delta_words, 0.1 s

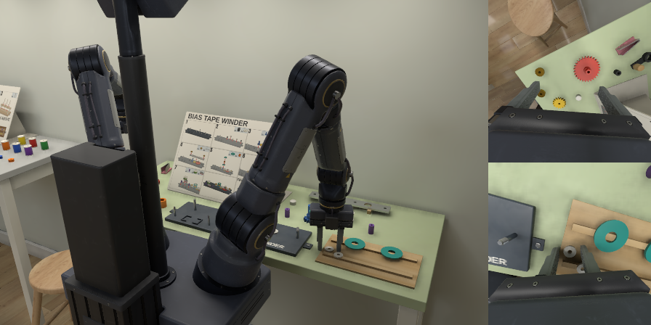R 219 644 989, 0 100 0, 99 0 -15, 40. L -431 511 1434, 0 100 1, 86 0 52, 110. Base. Camera 663, -1 37 93, 100 2 0

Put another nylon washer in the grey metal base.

R right 1 near 1 tipaway 0 close 22 L right 0 B500500500
